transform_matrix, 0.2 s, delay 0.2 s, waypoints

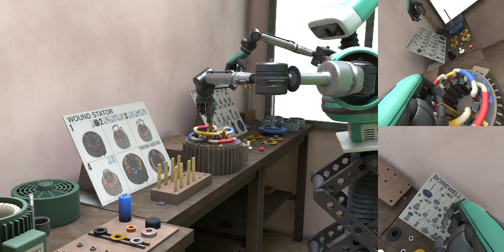R 501 -473 1064, -12 3 -99, 96 -26 -12, 12, tips 18 28 107, 17 67 107, 7 43 74, -10 40 65, -22 39 59. L 543 5 938, 2 -13 -99, -10 99 -13, 0, tips 18 -37 106, 19 -52 108, 6 -44 64, -10 -42 57, -22 -41 52. Base. Camera 260 1711 1250, 21 -96 -18, -98 -21 1
right matrix: 0.264 0.957 -0.120 0.501 0.964 -0.262 0.031 -0.473 -0.002 -0.124 -0.992 1.064; gripper: 0.012; thumb: 0.018 0.028 0.107; index: 0.017 0.067 0.107; middle: 0.007 0.043 0.074; ring: -0.010 0.040 0.065; little: -0.022 0.039 0.059
left matrix: -0.995 -0.096 0.023 0.543 -0.098 0.986 -0.131 0.005 -0.010 -0.133 -0.991 0.938; gripper: 0.000; thumb: 0.018 -0.037 0.106; index: 0.019 -0.052 0.108; middle: 0.006 -0.044 0.064; ring: -0.010 -0.042 0.057; little: -0.022 -0.041 0.052
base: 0.000 0.000 0.000

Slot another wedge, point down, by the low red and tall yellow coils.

right matrix: 0.267 0.956 -0.124 0.501 0.964 -0.266 0.020 -0.474 -0.014 -0.125 -0.992 1.064; gripper: 0.013; thumb: 0.017 0.028 0.107; little: -0.021 0.039 0.059
left matrix: -0.995 -0.097 0.024 0.544 -0.099 0.986 -0.132 0.006 -0.011 -0.133 -0.991 0.919; thumb: 0.019 -0.041 0.104; index: 0.020 -0.049 0.106; ring: -0.011 -0.043 0.057; little: -0.021 -0.041 0.053
base: 0.000 0.000 0.001
